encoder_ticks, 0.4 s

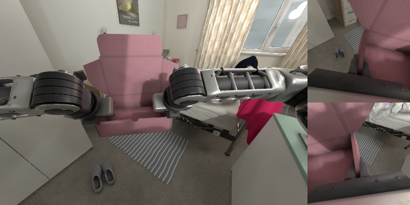R joints 100 38 -87 129 60 -92 90, 447 -102 223, 67 0 -74, -1 -100 0, 9. L joints 101 43 -87 130 61 -90 86, 446 123 223, 67 0 -75, -1 -100 0, 9. Torso joints 365. Base. Head -8 32. Camera 129 -12 459, 84 -12 -53, -14 -99 0
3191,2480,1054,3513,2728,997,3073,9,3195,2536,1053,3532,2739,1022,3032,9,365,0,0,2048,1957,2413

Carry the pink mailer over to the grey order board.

3192,2482,1055,3513,2736,998,3065,0,3196,2533,1051,3535,2731,1016,3041,0,365,107,-14,1888,1957,2413
